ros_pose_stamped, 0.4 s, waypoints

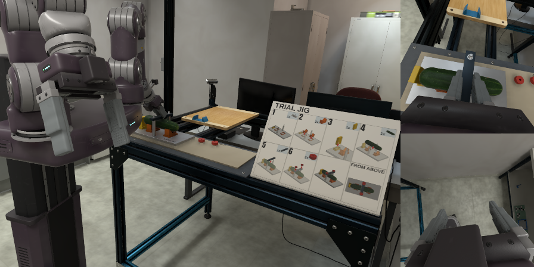R 336 -375 326, 39 -26 -88, -24 -95 17, 94. L 37 558 120, 21 64 -74, 95 -30 1, 23. Base. Camera 593 -724 477, -26 92 -31, 96 28 4
right_pose: {position: {x: 0.3362, y: -0.3751, z: 0.3261}, orientation: {x: 0.965, y: -0.100, z: 0.214, w: 0.112}}
right_gripper: {position: 0.0940}
left_pose: {position: {x: 0.0369, y: 0.5584, z: 0.1204}, orientation: {x: -0.751, y: -0.552, z: -0.296, w: 0.211}}
left_gripper: {position: 0.0233}
base: {forward: 0.0000, left: 0.0000, turn_left: 0.000}

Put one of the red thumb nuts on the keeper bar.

right_pose: {position: {x: 0.3363, y: -0.3745, z: 0.3263}, orientation: {x: 0.965, y: -0.100, z: 0.213, w: 0.112}}
left_pose: {position: {x: 0.0378, y: 0.5583, z: 0.1198}, orientation: {x: -0.750, y: -0.552, z: -0.296, w: 0.211}}
left_gripper: {position: 0.0363}
base: {forward: 0.0001, left: 0.0000, turn_left: 0.000}
